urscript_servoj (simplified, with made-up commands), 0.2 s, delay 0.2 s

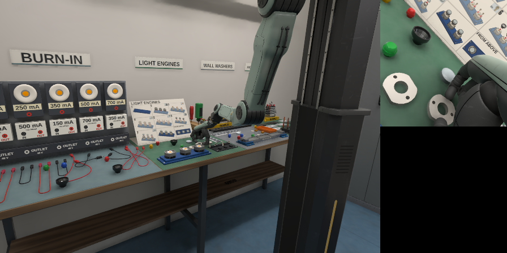R joints 81 14 74 27 -59 -47, 259 -543 804, 2 -2 -100, 74 -67 3, 21, tips 22 28 129, 22 84 131, 8 53 79, -13 49 71. Torso joints 750. Base. Camera 400 723 1233, -6 -97 -24, -100 6 2
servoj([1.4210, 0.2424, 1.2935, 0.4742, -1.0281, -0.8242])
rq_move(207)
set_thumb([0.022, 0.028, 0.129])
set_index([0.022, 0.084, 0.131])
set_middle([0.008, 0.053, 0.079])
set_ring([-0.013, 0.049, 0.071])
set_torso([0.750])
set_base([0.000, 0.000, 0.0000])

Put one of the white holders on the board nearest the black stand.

servoj([1.3866, 0.1405, 1.5170, 0.3878, -1.0926, -0.6521])
rq_move(240)
set_thumb([0.022, 0.034, 0.127])
set_index([0.024, 0.077, 0.129])
set_middle([0.008, 0.053, 0.077])
set_ring([-0.013, 0.051, 0.068])
set_base([0.000, 0.000, -0.0003])
